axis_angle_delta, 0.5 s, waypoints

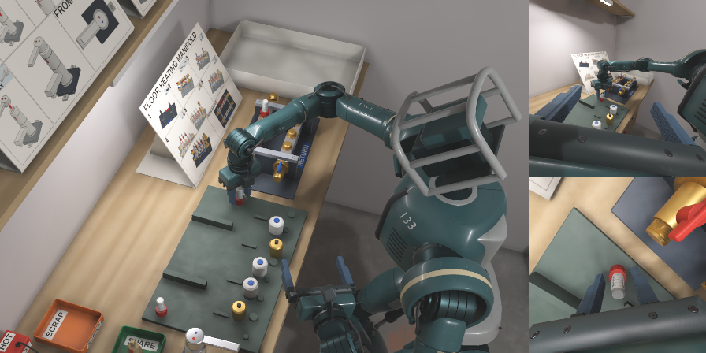R 500 -252 839, 0 0 -100, -76 -65 0, 42. L 322 160 1113, 23 -97 -7, -97 -22 -12, 110. Base. Camera 431 953 2241, 0 -68 -74, -100 -5 4

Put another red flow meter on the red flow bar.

right position: 0.0 0.0 -0.7; rotation: 0.13 -0.14 -0.98 0.5; gripper: 0.2
